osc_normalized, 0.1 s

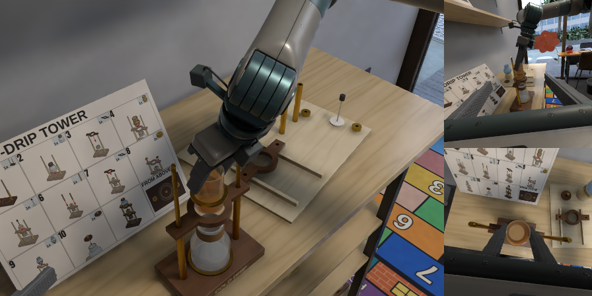R 544 64 1058, 40 -5 -91, -13 -99 0, 52. L 484 358 1112, 19 -98 -10, -98 -19 0, 128. Camera 189 480 1611, 46 -59 -67, -78 -62 1

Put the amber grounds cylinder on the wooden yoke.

[0.001, -0.003, -0.055, 0.000, 0.000, 0.000, 0.34, 0.000, 0.000, 0.000, 0.000, 0.000, 0.000, -1.00]
